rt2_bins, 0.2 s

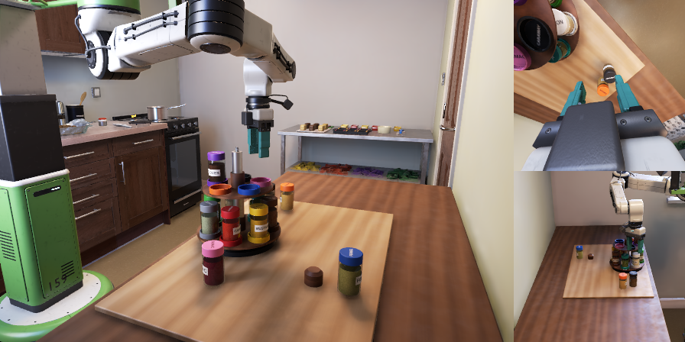R 628 210 203, 0 0 -100, -76 64 0, 56. Base. Camera 1017 -684 386, -39 89 -24, 92 40 -1

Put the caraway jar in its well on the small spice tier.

0 132 152 102 128 128 138 102 128 128 128
